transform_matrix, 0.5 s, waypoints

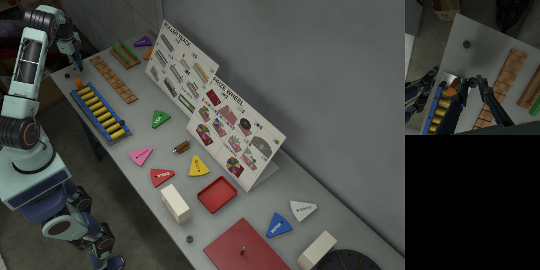R 393 491 100, 1 0 -100, 80 60 1, 25. Base. Camera 100 -856 1223, 37 46 -80, 79 -62 1
matrix: -0.605 0.796 0.011 0.393 0.796 0.605 0.004 0.491 -0.004 0.011 -1.000 0.100; gripper: 0.025
base: 0.000 0.000 0.000

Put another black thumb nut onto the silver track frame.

matrix: -0.973 -0.229 0.007 0.394 -0.229 0.973 0.001 0.426 -0.007 -0.001 -1.000 0.115; gripper: 0.016
